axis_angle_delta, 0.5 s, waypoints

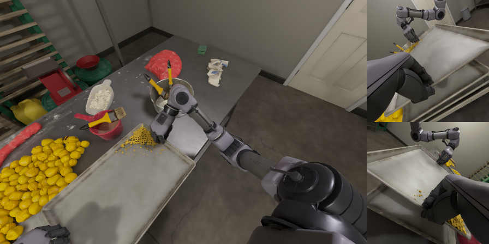R 461 -228 145, 0 18 -98, 0 98 18, 2, tips 14 35 125, 21 52 126, 5 52 125, -11 51 122, -28 48 109. L 459 227 145, 0 -19 -98, 0 98 -19, 2, tips 15 -36 124, 21 -52 126, 5 -53 125, -11 -52 122, -28 -49 109. Base. Head -51 56. Camera 204 -55 732, 35 -43 -83, -78 -63 0

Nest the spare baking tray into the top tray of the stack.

right position: 3.8 -0.6 -4.3; rotation: -0.47 -0.40 0.79 2.0; gripper: 0.0; thumb: 0.7 4.2 -2.3; index: -0.2 -2.5 -1.3; middle: 0.0 -1.2 -0.6; ring: 0.1 -0.6 -0.3; little: 0.0 0.0 0.0
left position: 2.6 -0.5 -4.5; rotation: 0.43 -0.33 0.84 1.8; gripper: 0.0; thumb: 0.6 -3.8 -2.0; index: -0.2 2.4 -1.2; middle: 0.0 1.1 -0.6; ring: 0.1 0.6 -0.3; little: 0.0 0.0 0.0
base: 0.0 0.0 0.0
